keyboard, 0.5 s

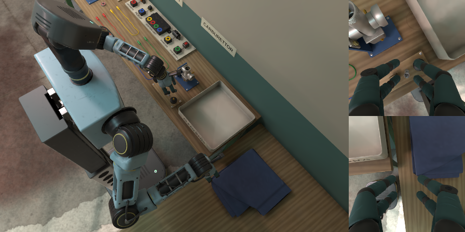R 147 1101 233, 25 96 15, 51 0 -86, 40, tips 19 -28 131, 19 28 131, -19 28 131, -19 -28 131. L -18 1126 659, 33 94 4, 11 0 -99, 26, tips 19 21 131, 19 -21 131, -19 -21 131, -19 22 131. Base. Camera 2074, 0 91 40, 100 0 0

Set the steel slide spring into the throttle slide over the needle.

L> d1 f21 x9 thumb 0 -3 -1 index 0 4 -1 middle 0 3 -1 ring 0 -3 -2
